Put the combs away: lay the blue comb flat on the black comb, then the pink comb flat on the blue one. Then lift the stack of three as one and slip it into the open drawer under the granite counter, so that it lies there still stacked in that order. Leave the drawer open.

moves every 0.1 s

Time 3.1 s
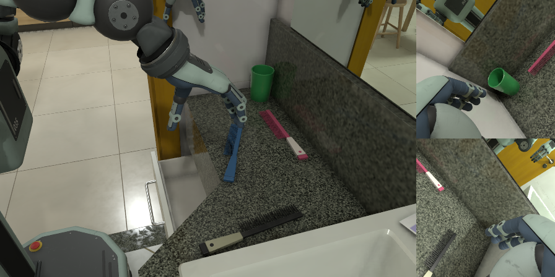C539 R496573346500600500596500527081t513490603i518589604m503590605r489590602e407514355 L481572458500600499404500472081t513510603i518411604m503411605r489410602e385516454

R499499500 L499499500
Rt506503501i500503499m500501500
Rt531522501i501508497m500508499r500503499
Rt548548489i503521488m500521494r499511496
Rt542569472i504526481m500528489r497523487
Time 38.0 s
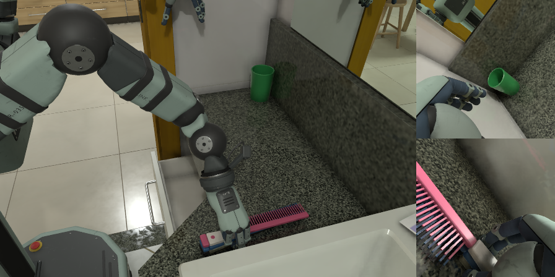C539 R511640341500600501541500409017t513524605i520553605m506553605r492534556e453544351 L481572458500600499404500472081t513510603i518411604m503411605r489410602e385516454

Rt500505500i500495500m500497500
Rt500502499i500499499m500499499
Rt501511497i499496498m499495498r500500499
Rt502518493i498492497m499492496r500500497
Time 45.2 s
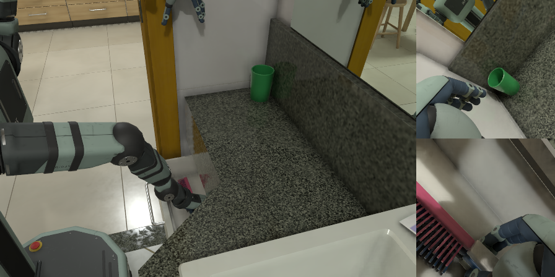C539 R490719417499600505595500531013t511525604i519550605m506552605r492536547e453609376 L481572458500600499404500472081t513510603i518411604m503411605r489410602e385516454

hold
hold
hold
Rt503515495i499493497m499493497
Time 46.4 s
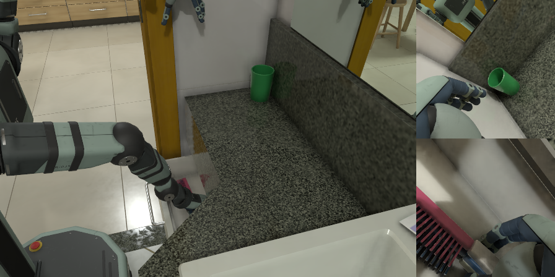C539 R490719417499600505595500531026t511520604i520557605m506559605r492535548e453609376 L481572458500600499404500472081t513510603i518411604m503411605r489410602e385516454

Rt502493500m499507500r500500505
Rt501497500r500499505
Rr500499504
Ri500501500r500499503
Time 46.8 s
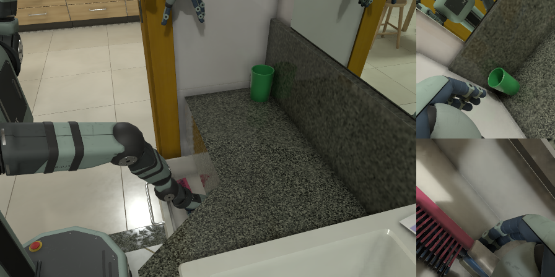C539 R490719417499600505595500531036t512515604i520563605m505564605r492534554e453609376 L481572458500600499404500472081t513510603i518411604m503411605r489410602e385516454

hold
Rr500500501
Rr500500501
hold
R499498499
R499491499
R498483499
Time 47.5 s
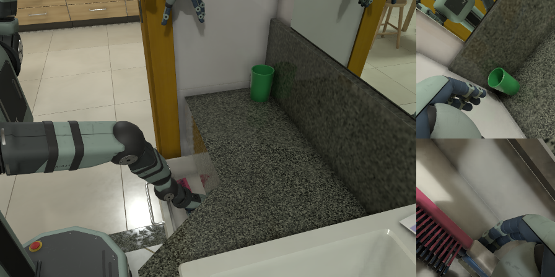C539 R490717417499600505595500531036t512515604i520563605m505564605r492534555e453607376 L481572458500600499404500472081t513510603i518411604m503411605r489410602e385516454

R495479499
R491478498
R485478496
R481477494
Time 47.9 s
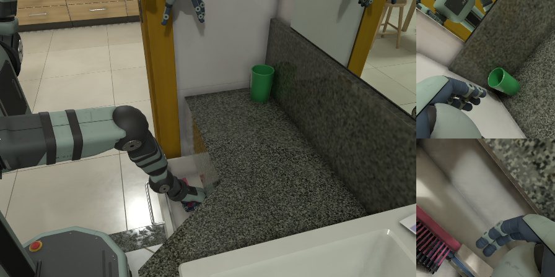C539 R486708416499600505595500531036t512515604i520563605m505564605r492534555e456597376 L481572458500600499404500472081t513510603i518411604m503411605r489410602e385516454

R483472495
R488465496
R492458497
R494453498
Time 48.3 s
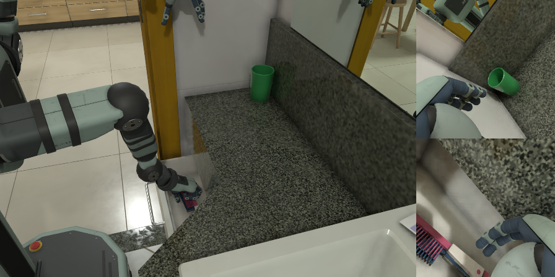C539 R480694414499600505595499531036t512515604i520563605m505564605r492534555e458583375 L481572458500600499404500472081t513510603i518411604m503411605r489410602e385516454

R494449498
R495448498
R495451499
R496456499
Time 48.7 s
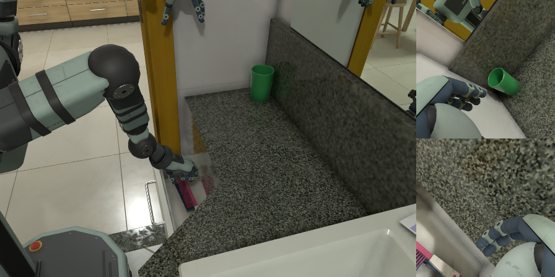C539 R478672413499600505595499530036t512515604i520563605m505564605r492534555e456563371 L481572458500600499404500472081t513510603i518411604m503411605r489410602e385516454

R496466499
R497477499
R499488499
hold
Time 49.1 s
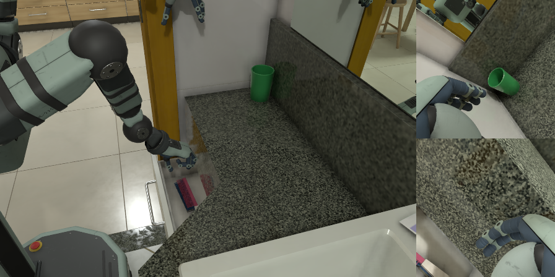C539 R478661413499600505595500530036t512515604i520563605m505564605r492534555e453554368 L481572458500600499404500472081t513510603i518411604m503411605r489410602e385516454

hold
R499500500
hold
hold
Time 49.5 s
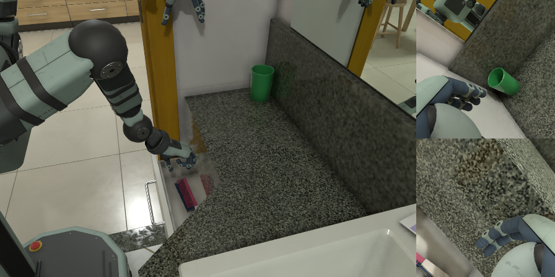C539 R478661413499600505595500530036t512515604i520563605m505564605r492534555e453554368 L481572458500600499404500472081t513510603i518411604m503411605r489410602e385516454

hold
hold
hold
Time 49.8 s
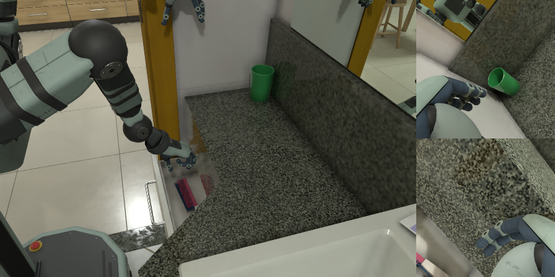C539 R478661413499600505595500530036t512515604i520563605m505564605r492534555e453554368 L481572458500600499404500472081t513510603i518411604m503411605r489410602e385516454

hold
hold
hold
hold
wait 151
done
